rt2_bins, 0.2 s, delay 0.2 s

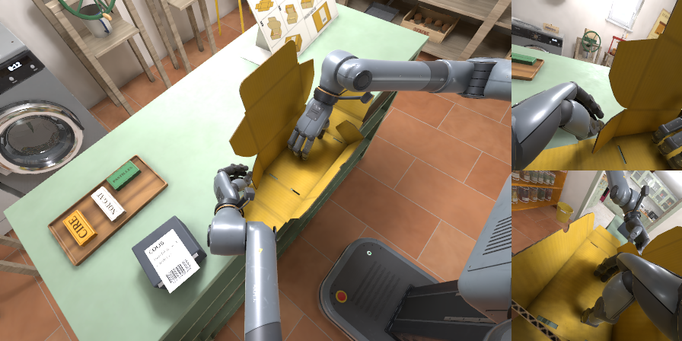R 505 -58 18, 0 0 -100, 2 100 0, 69, tips 17 3 123, 27 90 124, 6 88 124, -16 90 121. L 581 140 44, 2 -81 -58, -100 -4 1, 3, tips 17 -38 123, 24 -57 124, 6 -57 124, -13 -57 121. Base. Camera 311 338 646, 37 -32 -87, -75 -65 -8

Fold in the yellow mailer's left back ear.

0 128 128 128 128 128 128 73 128 128 128 128 128 128 128 128 128 128 128 128 114 107 128 129 128 148 237 128 128 128 128 128 128 128 128 128 128 128 128 128 128 128
